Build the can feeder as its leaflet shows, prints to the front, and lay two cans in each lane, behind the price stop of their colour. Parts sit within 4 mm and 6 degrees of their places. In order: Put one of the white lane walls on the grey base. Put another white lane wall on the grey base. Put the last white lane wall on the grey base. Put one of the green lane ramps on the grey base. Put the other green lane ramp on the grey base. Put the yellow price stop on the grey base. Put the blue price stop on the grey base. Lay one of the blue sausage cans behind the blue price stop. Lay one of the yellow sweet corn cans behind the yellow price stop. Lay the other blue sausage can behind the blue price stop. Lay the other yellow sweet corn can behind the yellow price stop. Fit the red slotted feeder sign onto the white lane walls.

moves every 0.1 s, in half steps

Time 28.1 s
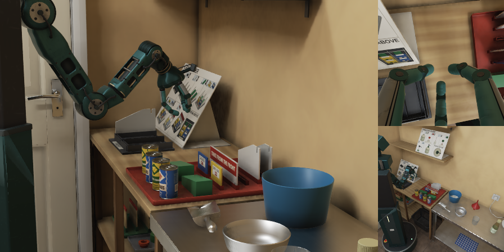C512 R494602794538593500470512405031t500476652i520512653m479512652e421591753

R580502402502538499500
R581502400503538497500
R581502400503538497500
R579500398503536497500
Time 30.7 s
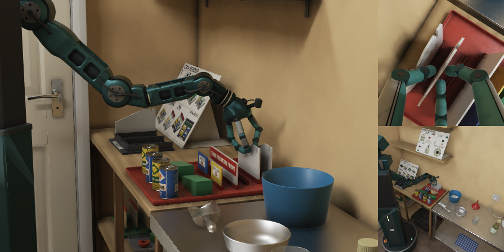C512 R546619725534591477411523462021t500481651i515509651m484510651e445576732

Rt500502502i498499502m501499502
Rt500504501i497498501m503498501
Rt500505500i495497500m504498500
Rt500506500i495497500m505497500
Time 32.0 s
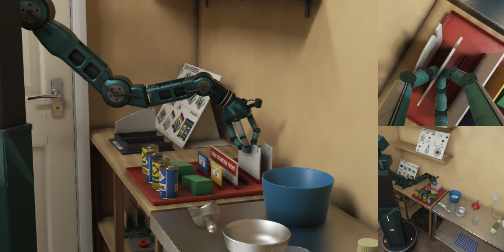C512 R546619724533591476410523462002t500487653i506503653m494504652e445576732

R502476501
R498452506498498499500
R484438527497490503500
R467440551496482505500
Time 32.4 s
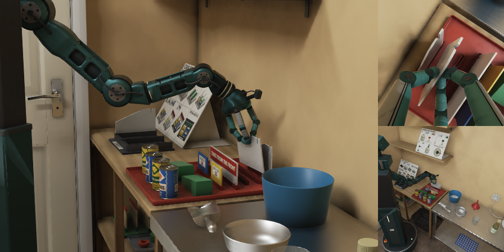C512 R545610727533591476411522459000t500488653i506503652m494503651e445576733

R446458578493472509500
R428480600491464510500
R419492608491460510500
R417496607493458510500
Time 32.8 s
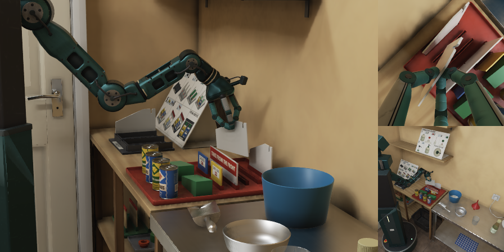C512 R531604746534592479423514438000t500488653i506503652m494503651e439582740

R418496605493458509500
R416496603493458509500
R412498602493458509500
R412498604493456509500
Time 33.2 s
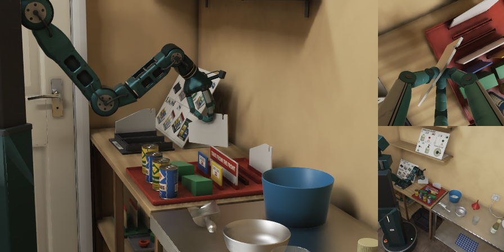C512 R514603768534593485445507417000t500488653i506503652m494503651e431586747

R410498603494456507500
R411498601496456507500
R409496599496456505500
R407496598496456505500
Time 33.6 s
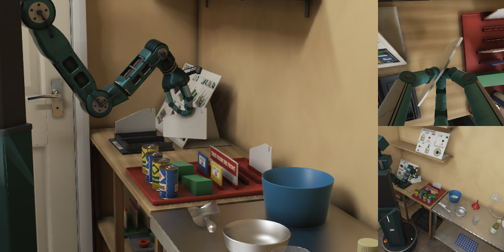C512 R498603788535593491470502404000t500488653i506503652m494503651e424589754

R406498596497456503500
R406498594498454501500
R405500591499454502500
R406504589501456502500
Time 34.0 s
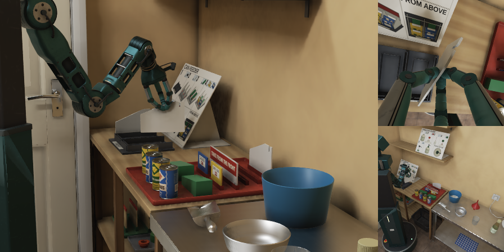C512 R478602808535594500503499400000t500488653i506503652m494503651e417590760

R413510579502460501500
R427516564502466501500
R452526543501478502500
R475532522499488502500
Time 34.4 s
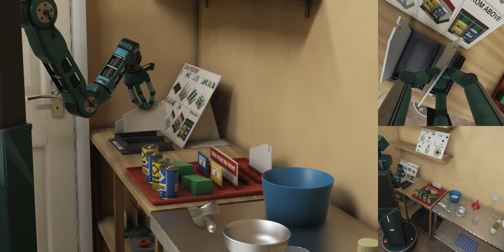C512 R460606825533594511531500405000t500488653i506503652m494503651e411591763

R490520507
hold
R501500498502500501500
hold
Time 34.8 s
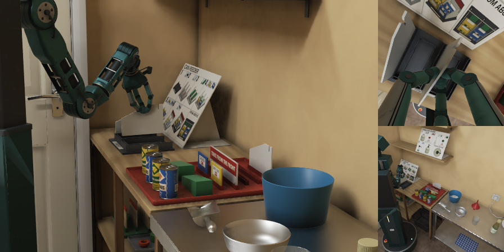C512 R459609826532594511533500406000t500488653i506503652m494503651e410592763

hold
R501510498508498502500
R503522497513496506500
R503528497509496505500
